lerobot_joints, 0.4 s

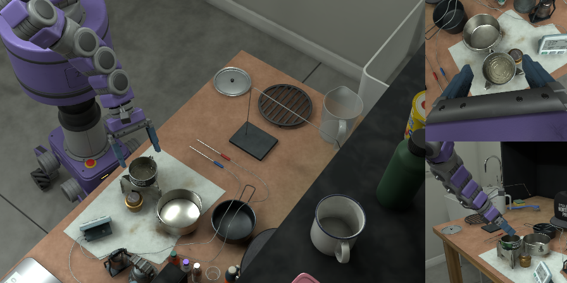R joints 6 12 28 34 21 -15 112, 571 -95 1020, 63 -13 -76, -20 -98 0, 94. Torso joints 198. Base. Camera 1352 -549 2306, -43 40 -81, 66 75 2
{"j1.pos": 5.8, "j2.pos": 11.6, "j3.pos": 28.3, "j4.pos": 34.2, "j5.pos": 21.0, "j6.pos": -14.5, "j7.pos": 112.2, "grip.pos": 100, "t1.pos": 198.3, "forward.pos": 0.0, "left.pos": 0.0, "turn_left.pos": 0.0}

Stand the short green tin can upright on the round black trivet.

{"j1.pos": 2.7, "j2.pos": 13.1, "j3.pos": 30.1, "j4.pos": 32.9, "j5.pos": 18.6, "j6.pos": -14.3, "j7.pos": 112.3, "grip.pos": 100, "t1.pos": 198.2, "forward.pos": -0.1, "left.pos": -0.1, "turn_left.pos": 0.0}
